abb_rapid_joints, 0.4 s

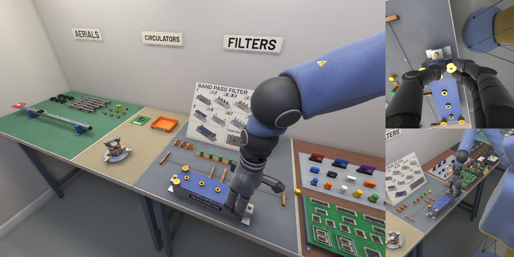R joints 125 20 -113 139 -59 14 47, 469 -16 86, 0 1 -100, -93 36 0, 11, tips 0 -17 176, 15 17 178, -15 15 178. Torso joints 595. Camera 139 24 576, 78 27 -57, 32 -95 0
MoveAbsJ [125.1,19.8,-113.2,138.7,-58.8,14.1,46.9], vmax, fine, tool0;
g_MoveTo 10.6;
Set_thumb [0.0,-17.2,176.3];
Set_index [15.2,16.8,177.8];
Set_middle [-15.2,15.0,177.5];
Set_torso [594.7];

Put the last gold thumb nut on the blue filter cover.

MoveAbsJ [124.5,20.0,-112.7,138.8,-59.6,13.9,91.8], vmax, fine, tool0;
g_MoveTo 0.3;
Set_thumb [0.0,-3.9,171.2];
Set_index [15.2,6.2,174.2];
Set_middle [-15.2,5.6,174.1];
Set_torso [595.7];
